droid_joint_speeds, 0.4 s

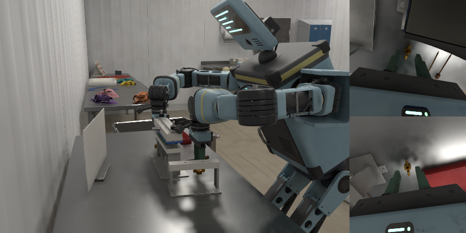R joints 122 44 -99 102 -90 83 -123, 516 -224 49, 0 -1 -100, 0 -100 1, 38. L joints 122 30 -100 115 -91 81 -94, 427 89 46, 0 -1 -100, 1 -100 1, 38. Torso joints 378. Base. Camera 756 1099 449, -22 -95 -22, -97 23 -1

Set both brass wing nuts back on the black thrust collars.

[-0.02, -0.01, -0.01, -0.01, -0.01, -0.01, 0.00, 0.66, -0.01, 0.00, -0.01, -0.01, -0.02, -0.01, 0.00, 0.66, 0.000, 0.000, 0.000, 0.000]
